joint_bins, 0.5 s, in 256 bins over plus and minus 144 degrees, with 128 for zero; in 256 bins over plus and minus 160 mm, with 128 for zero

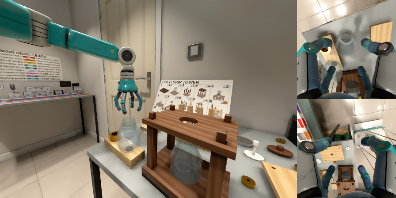R joints 99 94 -59 126 -56 103 116, 312 -320 329, 1 1 -100, -57 82 0, 78, tips 0 -46 123, 45 0 123, 0 46 123, -46 0 123. L joints 91 82 -91 106 -78 76 66, 454 372 139, 0 -1 -100, 90 43 0, 75, tips 0 45 123, 44 0 123, 0 -44 123, -44 0 123. Torso joints 351. Base. Head 35 10. Camera 154 54 258, 81 57 -18, 57 -82 0

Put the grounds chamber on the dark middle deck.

128 128 128 128 128 128 128 158 128 128 128 128 128 128 128 128 128 128 128 128 127 128 128 128 127 127 128 153 128 128 128 128 128 128 128 128 128 128 128 128 128 128 128 128 128 128
